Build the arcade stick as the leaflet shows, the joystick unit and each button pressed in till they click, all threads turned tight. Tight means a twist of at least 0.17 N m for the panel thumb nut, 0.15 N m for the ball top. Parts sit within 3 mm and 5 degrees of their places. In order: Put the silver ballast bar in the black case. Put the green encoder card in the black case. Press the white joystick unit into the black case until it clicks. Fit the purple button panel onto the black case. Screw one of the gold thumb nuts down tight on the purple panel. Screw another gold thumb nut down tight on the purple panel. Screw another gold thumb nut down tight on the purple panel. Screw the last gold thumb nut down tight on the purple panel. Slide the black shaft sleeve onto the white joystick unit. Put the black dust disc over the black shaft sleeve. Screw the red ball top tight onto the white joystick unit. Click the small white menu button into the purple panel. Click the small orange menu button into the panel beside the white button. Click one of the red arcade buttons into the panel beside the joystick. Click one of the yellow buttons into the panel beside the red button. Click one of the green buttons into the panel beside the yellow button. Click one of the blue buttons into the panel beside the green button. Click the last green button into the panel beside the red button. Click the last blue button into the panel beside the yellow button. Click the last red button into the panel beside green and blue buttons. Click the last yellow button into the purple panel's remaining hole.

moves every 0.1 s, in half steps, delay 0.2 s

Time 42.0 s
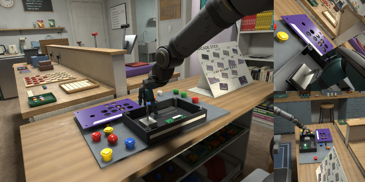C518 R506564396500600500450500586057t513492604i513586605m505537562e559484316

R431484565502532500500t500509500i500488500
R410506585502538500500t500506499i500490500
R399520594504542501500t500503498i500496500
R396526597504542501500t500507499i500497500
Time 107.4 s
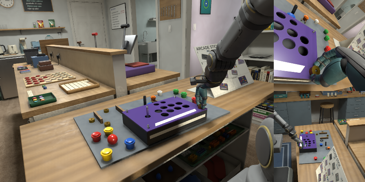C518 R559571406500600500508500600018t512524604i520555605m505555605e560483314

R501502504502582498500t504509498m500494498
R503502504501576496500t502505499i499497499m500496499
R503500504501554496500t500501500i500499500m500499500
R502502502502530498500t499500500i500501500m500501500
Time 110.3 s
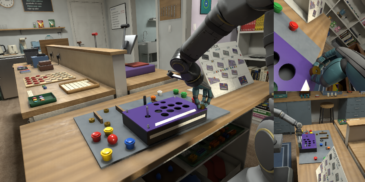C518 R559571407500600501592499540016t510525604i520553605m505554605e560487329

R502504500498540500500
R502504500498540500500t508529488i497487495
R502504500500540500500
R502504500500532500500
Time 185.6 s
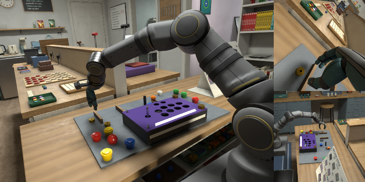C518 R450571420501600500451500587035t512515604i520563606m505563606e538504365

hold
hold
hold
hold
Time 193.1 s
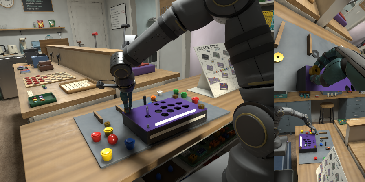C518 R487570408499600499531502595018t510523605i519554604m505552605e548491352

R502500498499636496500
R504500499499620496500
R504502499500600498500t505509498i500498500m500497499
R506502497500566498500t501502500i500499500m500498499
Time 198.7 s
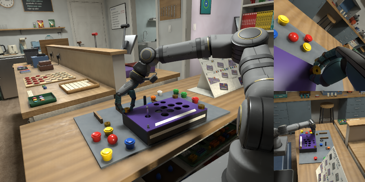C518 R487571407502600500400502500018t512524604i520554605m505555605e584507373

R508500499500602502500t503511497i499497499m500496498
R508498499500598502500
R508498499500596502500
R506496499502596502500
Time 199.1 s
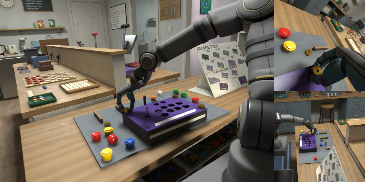C518 R487571407501600499417502556018t512524604i520554605m505555605e570489353

R504496499502596502500
R504496499502600500500e447508508
R504496499502606500500
R502498502504618499500
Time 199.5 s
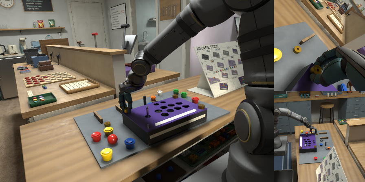C518 R487571407500600498456502590018t513525604i520555605m505555605e558486343

R502498502504630497500
R504498499504642497500
R504498499502646498500
R506500499502648498500e399586578
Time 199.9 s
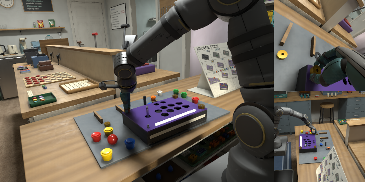C518 R487571408500600499518501598018t513524604i520555605m505555605e550490350

R506500497500646498500
R506500497500630498500
R506500497500608498500t502508498i499497499m500497499
R506500497500572498500t501503500i500499500m500499500
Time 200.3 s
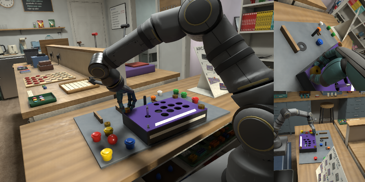C518 R487570408499600500577501563018t512523604i520554605m505555605e540498358

Rt500499500i500501500m500501500
Rt500499500
R506502497498506500500t500498500i500502500m500502500
Rt500498500i500503500m500503500
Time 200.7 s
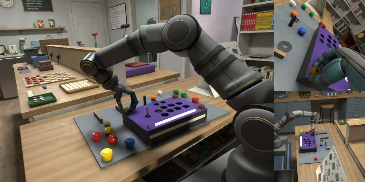C518 R487570408500600500598500521020t512522605i520555605m505556605e533506363

Rt500496500i500504500m500504500
hold
Rt501498500
Ri500501500
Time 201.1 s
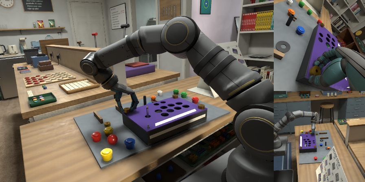C518 R487570408500600500598500518027t512519605i520559605m506559605e532506363

hold
R506502497
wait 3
R504502497500488500500
R504500497500474500500
R504500497500450500500
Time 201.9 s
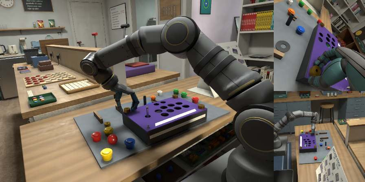C518 R487571408500600499598500519030t513518605i520560605m506560605e532506363

R504500499500428502500e520472485
R504500499500400502500
R504500499500378502500
R504500497500362500500
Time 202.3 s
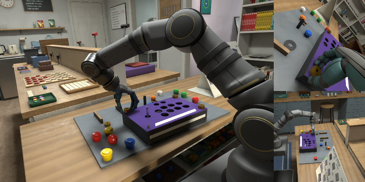C518 R487571408500600499590500544030t513518605i520560605m506560605e535503361

R505500495502356500500
R505500495502358500500e571454451
R505500495500362502500
R506500497500374502500
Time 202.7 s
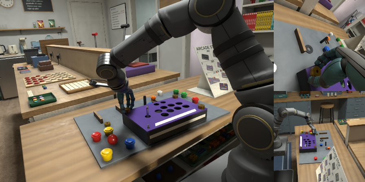C518 R487571408500600500529500596030t513518605i520560605m505560605e549490351

R504498497500386502500
R506498497500396502500
R506496499500404502500
R508496499500406502500e552512549
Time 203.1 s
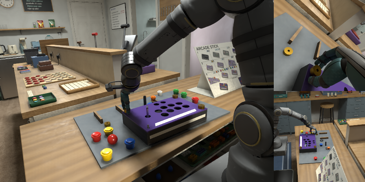C518 R487571407501600499464501593030t513518605i520560605m505560605e558486343

R506496501498408502500
R505498503499408504500
R505496503499406504500t499500500
R505494503499402504500
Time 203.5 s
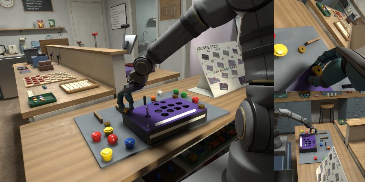C518 R487571407502600500423502564030t514518605i520560605m505560605e568488351

R504494501499394504500
R504496501499382504500
R504498501499370504500
R506502501498360502500
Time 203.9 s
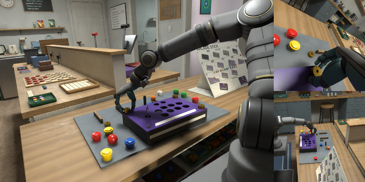C518 R487570407501600500401501513030t513518605i520560605m505560605e583505371

R506504499498356502500
R506504499498354500500
R506504497498358500500t500504500i500498500m500498500
R503502495498372500500t500506500i500496500m500495500e348556524
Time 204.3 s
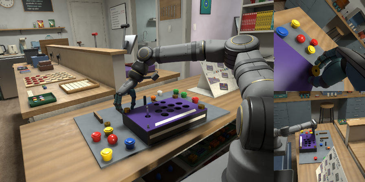C518 R487570408500600500419500441030t513518605i520560605m505560605e577524385

R505502493498394500500i500496500
R505502495500430500500t500504500i500496500m500495500
R505500495t500502499i499500500m500500499
Rt500506498i499499499m500499499
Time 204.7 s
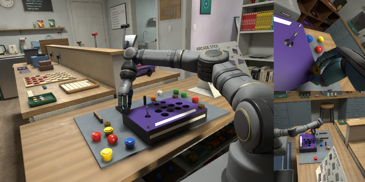C518 R487571408499600499468499405021t513522605i520556605m505556605e560531389

R504500497500500498500t501510497i499497499m500497499
R504500497500528498500t501510497m500496499
R504500497500560500500i500496500
R504500497502598500500t500510498m500496499
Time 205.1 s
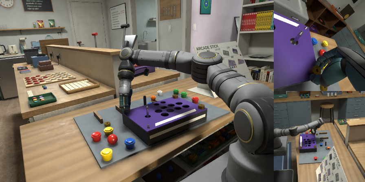C518 R487571408500600499471500404019t513524604i520556605m506556605e558531388

R504500497500624500500i500496499e603464484
R504500497500640500500i499495499
R504500497500646502500
R504500497500646502500
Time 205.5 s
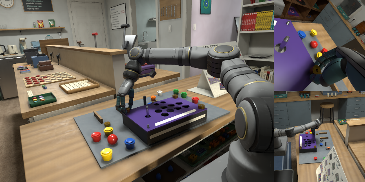C518 R487571408502600500423501436019t513524604i520555605m506555605e575525386

R504500497501644504500
R504500497499632504500e477366400
R504502497501620504500t502511497i500497499
R506502497501608504500
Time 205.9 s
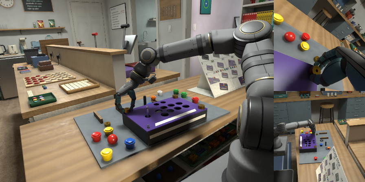C518 R487571407502600500400502509019t512524605i520555605m506555605e583506372

R506500497500602502500
R508498497500598502500
R506496499500596502500
R504496499502594502500
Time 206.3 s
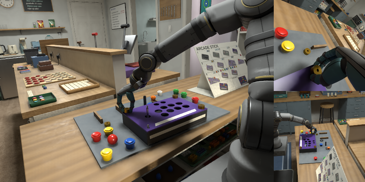C518 R487571407501600499421502562018t512524604i520555605m506556605e569489353

R504496499502596502500t503510497i499496499m499495498
R502496500502600502500
R502496502502606500500e449518536
R502498502504618499500
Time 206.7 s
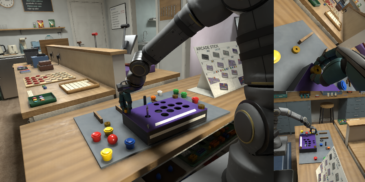C518 R487571407500600498462502593018t513525604i520556605m505556605e558485343

R502498502504630497500
R502498500504642497500
R504498499502648498500
R504500499501648496500
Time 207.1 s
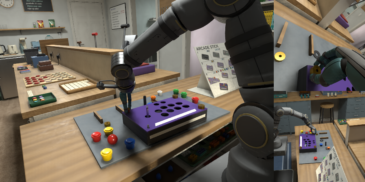C518 R487571408499600499528501596018t513524604i520555605m505555604e549489350

R506500497499646496500e400598572
R506500497499630496500
R505500495499608496500t502509498i499498499m500497499
R505500495499572496500t501503500i500499500m500499500
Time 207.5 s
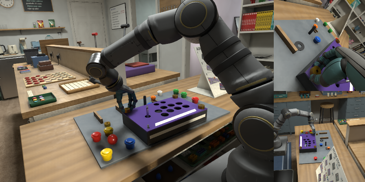C518 R487571408499600500588501548018t512523604i520554605m505555604e537500360

R505500495498540498500t500499500i500501500m500501500
Rt500498500i500501500m500501500
Rt500498500i500502500m500502500
Rt500498500i500502500m500503500
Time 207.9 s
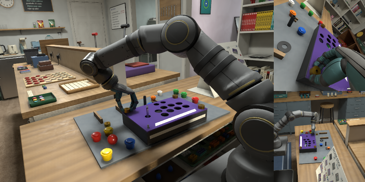C518 R487570408500600500598500518022t512522605i520556605m505556605e532506363

R506502497500500500500t500497500i500503500
Rm500502500
Ri500502500m500502500
R504502497500494500500i500502500
R504502499500482500500m501501500
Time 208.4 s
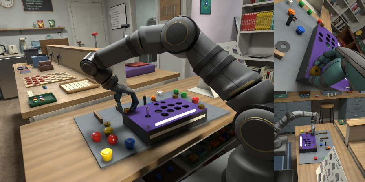C518 R487570408500600500598500518027t512519605i520559605m505559605e532506363

R504502499500462500500
R504500499500440500500
R504500497500414502500
R504500497500388502500e548448470
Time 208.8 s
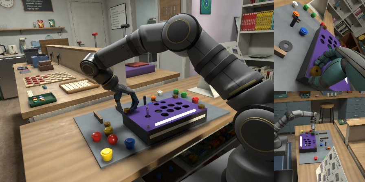C518 R487571408500600500594500533029t512518605i520560605m506560605e534504361

R506500497500368502500
R506500497500358500500
R506500497500356500500
R504500497500360500500
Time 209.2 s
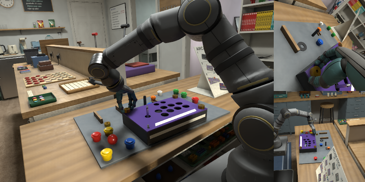C518 R487571408500600499555501584029t512518605i520560605m506560605e544493354

R504500497500368502500
R504500497500380502500
R506498497500392502500
R508498497500400502500
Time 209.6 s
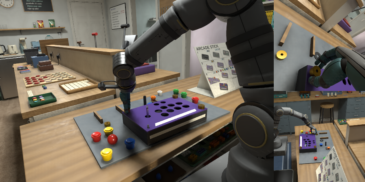C518 R487571408501600499485501599029t512518605i520560605m506560605e555486345

R508496499500406502500e543506532
R508496501500408502500e560520564
R504498501499408504500
R504496501499408504500
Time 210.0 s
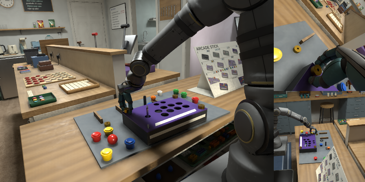C518 R487571407502600500436502577029t512518605i520560605m506560605e562486345

R505494503499404506500
R505494503499400504500
R505494503499388504500
R504496501498376502500
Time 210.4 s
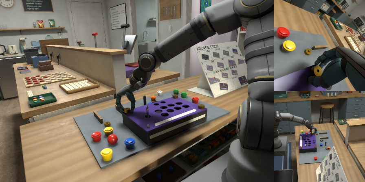C518 R487571407502600500407501536029t513518605i520561605m506560605e578496363

R504500501498364502500
R506502499498358502500
R506504499498354502500
R506504497498354500500
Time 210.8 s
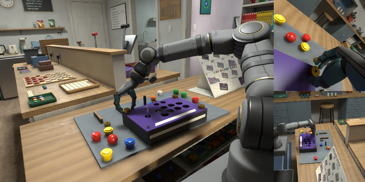C518 R487570408501600501403501477029t512518605i520561605m506560605e584512377

R504504497498364500500t500505500i500496500m500496500
R503502495498382500500
R505500495498414500500t500505500i500496500m500496500
R505500495498448498500t500504500i500496500m500496500
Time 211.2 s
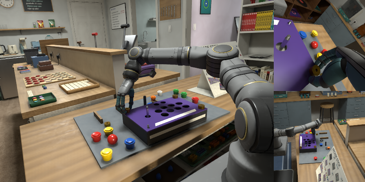C518 R487571408500600500453500412024t512521605i520558605m506557605e564529388

R505500495500476498500t500502499i499500500m499500500
Rt501506498i499499499m500498499
R506500497502514500500t501510497i499497499m500497498e490508502
R504500497502544500500
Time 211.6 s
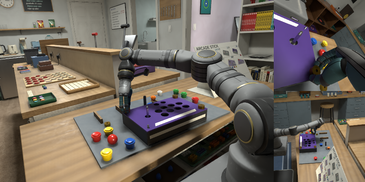C518 R487571408500600499474499403021t513523604i520557605m505556605e557530388

R504500497500580500500i500496500m500496499
R504498497500612500500i500496499
R504498497500632502500t501510498e606452478
R504500497500644502500
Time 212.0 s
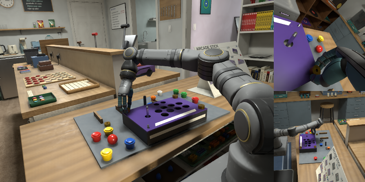C518 R487571408501600500444501417019t512524604i520556605m506555605e567528388

R504500497500646502500
R504500497498646502500
R504500497499638504500
R504500497501626504500
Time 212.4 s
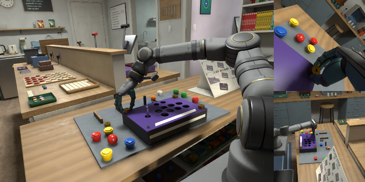C518 R487571408502600500402502481019t512524604i520555605m506555605e583514379

R506500497501614504500
R506500497500604502500
R508498497500600502500
R506498497502596500500
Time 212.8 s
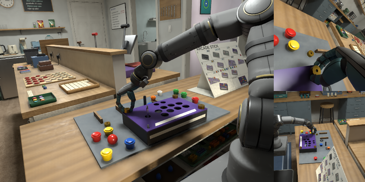C518 R487571407501600499411501545019t511524604i520555604m506555605e576493360

R504496499502596502500
R504496499502594502500t504510498m499495499
R504494499502598502500
R504496499504602499500e451516522
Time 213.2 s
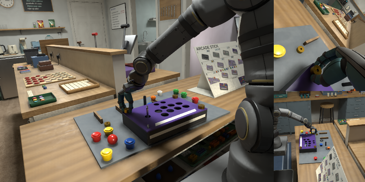C518 R487571407501600498445502583019t511524604i520555605m505556605e560485344

R502496502504612499500
R502498502504626499500
R502498502504636499500
R502498500502644498500
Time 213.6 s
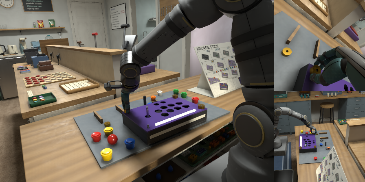C518 R487571407499600498500502600019t513524605i520556605m505555605e553487346

R504498499501648496500
R504500497501650496500
R504500497499638496500
R506500497499620496500
